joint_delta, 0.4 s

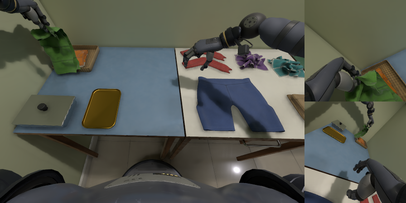R joints 100 54 -105 91 131 -51 -54, 559 -191 123, 4 13 -99, 26 96 14, 60, tips 15 9 124, 24 84 125, 6 84 125, -10 40 66, -22 39 59. L joints 117 58 -118 70 85 -45 27, 696 473 222, 19 3 -98, -97 -16 -20, 0, tips 16 -36 125, 25 -49 125, 7 -47 126, -10 -43 56, -22 -42 51. Torso joints 609. Base. Head 0 57. Camera 120 0 507, 54 0 -84, 0 -100 0

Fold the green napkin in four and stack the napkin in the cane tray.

R500500500500500500500501t500500500i500500500m500500500r500500500l500500500 L471484492479458593537501t501476490i496510495m498511494r500500500l500500500 B500500500
